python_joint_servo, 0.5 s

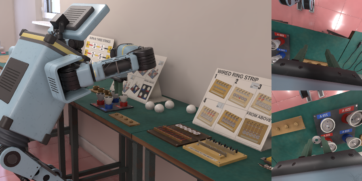R joints 137 29 -97 114 102 -85 88, 435 -86 103, -1 0 -100, 7 100 0, 30. L joints 124 63 -74 134 103 -102 69, 372 259 133, 0 0 -100, 7 100 0, 60. Torso joints 325. Base. Camera -689 -1739 603, 58 78 -24, 80 -60 1
right.servo_j([2.397, 0.509, -1.696, 1.994, 1.786, -1.480, 1.532])
right.gripper.move(0.030)
left.servo_j([2.164, 1.101, -1.288, 2.343, 1.793, -1.778, 1.197])
left.gripper.move(0.060)
torso.move(0.325)
base.move(0.000, 0.000, 0.000)

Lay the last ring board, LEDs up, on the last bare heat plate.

right.servo_j([2.385, 0.180, -1.683, 1.578, 1.818, -1.498, 1.446])
right.gripper.move(0.025)
left.servo_j([2.165, 1.102, -1.287, 2.343, 1.794, -1.778, 1.197])
